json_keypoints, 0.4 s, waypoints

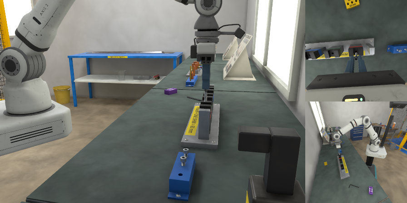R 421 -481 160, 0 0 -100, -82 -57 0, 12. Base. Camera -192 -951 323, 63 73 -27, 75 -66 -2
{"arm": {"points": [420.3, -481.2, 279.9, 433.6, -472.3, 159.9, 407.5, -490.2, 159.8]}, "base": [0.0, 0.0, 0.000]}

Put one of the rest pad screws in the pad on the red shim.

{"arm": {"points": [418.0, -481.9, 260.7, 429.5, -476.3, 141.0, 413.0, -487.6, 140.5]}, "base": [-0.1, 0.0, 0.000]}
